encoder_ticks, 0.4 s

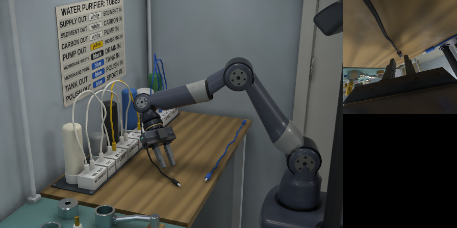R joints -13 44 62 32 102 48, 472 218 853, -53 41 -74, -59 -81 -2, 25. Torso joints 300. Base. Camera -53 1498 1526, 35 -87 -34, -93 -37 0
1895,2545,2753,2413,3209,2592,25,300,0,0,2048

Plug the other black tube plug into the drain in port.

1896,2562,2752,2436,3218,2603,25,300,0,0,2048
